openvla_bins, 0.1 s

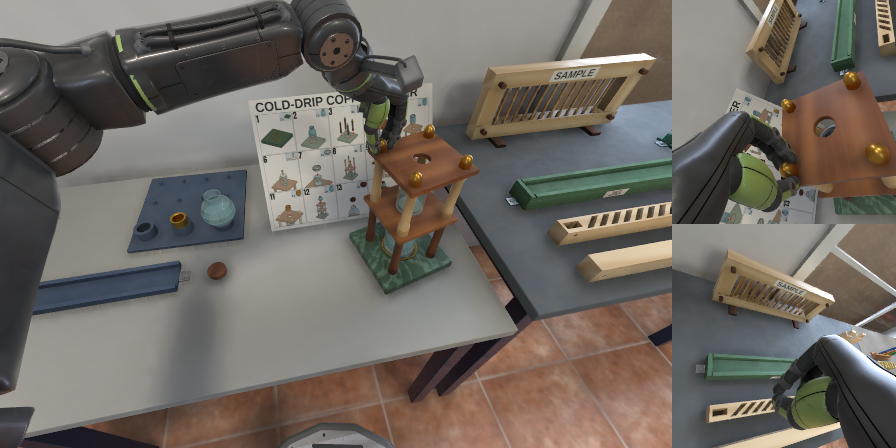R 490 -171 428, 0 67 75, 37 -70 62, 0, tips 14 41 123, 18 52 125, 7 44 68, -10 41 61, -22 40 55. L 77 -136 519, 3 64 77, -69 57 -45, 12, tips 15 -32 124, 24 -59 125, 6 -60 125, -10 -43 56, -22 -42 51. Base. Camera 1304, 0 -66 -75

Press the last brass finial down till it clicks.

128 128 128 128 128 128 0 128 128 128 128 128 128 128 128 128 128 128 128 128 128 128 128 128 128 128 128 128 49 128 130 128 128 126 128 128 126 128 128 128 128 128 128 128 128 128 128
